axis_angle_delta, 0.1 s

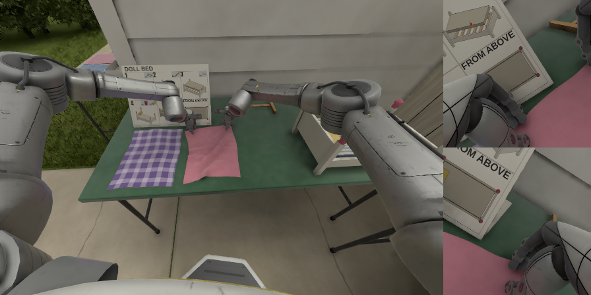R 769 50 28, -2 11 -99, 99 16 0, 21, tips 16 35 134, 25 67 135, 7 77 139, -11 67 131. L 722 220 29, 5 -8 -100, -99 -15 -4, 18, tips 16 -33 135, 25 -65 136, 7 -68 136, -11 -66 131. Base. Head 6 48. Camera 136 10 568, 66 7 -75, 11 -99 0

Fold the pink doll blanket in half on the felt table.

right position: -1.4 -0.4 1.2; rotation: 0.79 -0.61 0.01 0.6; gripper: 1.8; thumb: 0.0 0.0 0.0; index: 0.0 0.0 0.0; middle: -0.1 -0.9 -0.3; ring: 0.0 0.0 0.0
left position: -1.3 -0.4 1.3; rotation: -1.00 -0.05 0.00 1.1; gripper: 1.4; thumb: 0.0 -0.2 0.0; index: 0.0 0.0 0.0; middle: -0.1 0.2 -0.1; ring: 0.0 0.0 0.0
base: 0.0 0.0 0.0
